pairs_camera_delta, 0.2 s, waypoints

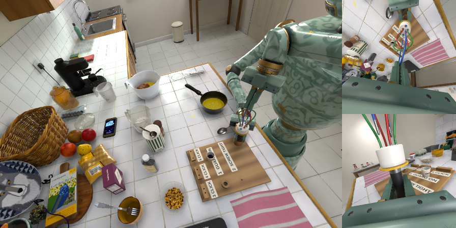R 318 112 718, -37 74 -56, -91 -19 36, 23. L 271 -30 541, -19 84 52, 70 48 -52, 3. Base. Camera 736, -16 -64 -75

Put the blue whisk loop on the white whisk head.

R: position x=+0 y=+0 z=+0 grip=-23 | L: position x=+1 y=+3 z=+4 grip=+1 | base forward=+0 left=+0 turn_left=+0.0
